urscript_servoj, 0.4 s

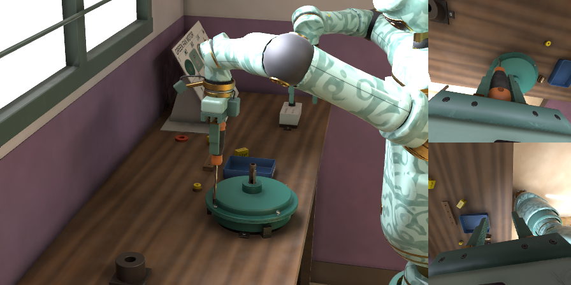R joints 117 75 -91 132 -119 120 -83, 381 -310 191, 0 0 -100, -99 -17 0, 52. L joints 134 23 -119 92 144 -90 82, 534 115 205, 2 2 -100, -7 -100 -2, 32. Torso joints 233. Base. Camera 243 1558 801, 19 -91 -37, -98 -21 1
servoj([2.0483, 1.3105, -1.5899, 2.3043, -2.0804, 2.0920, -1.4466]) # right
rq_move(134) # right
servoj([2.3362, 0.3964, -2.0718, 1.6106, 2.5165, -1.5728, 1.4244]) # left
rq_move(181) # left
set_torso([0.233])
set_base([0.000, 0.000, 0.0000])

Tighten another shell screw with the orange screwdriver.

servoj([2.0508, 1.3107, -1.5887, 2.3036, -2.0794, 2.0944, -1.4485]) # right
servoj([2.3586, 0.3822, -2.1210, 1.6074, 2.5293, -1.5304, 2.2673]) # left
rq_move(203) # left
set_torso([0.232])
set_base([0.000, 0.000, 0.0001])
